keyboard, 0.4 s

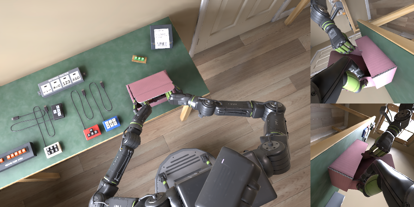R 51 1248 425, -39 30 87, -91 -1 -41, 0, tips 15 30 124, 20 44 123, 5 44 124, -12 46 121, -27 49 109. L -103 1251 360, -39 31 87, -91 -1 -41, 0, tips 16 -32 124, 19 -46 124, 4 -45 125, -12 -46 121, -28 -49 109. Base. Camera 1349, -2 96 26, 100 2 0

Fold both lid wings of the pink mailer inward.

R> f1 L> d1 f1
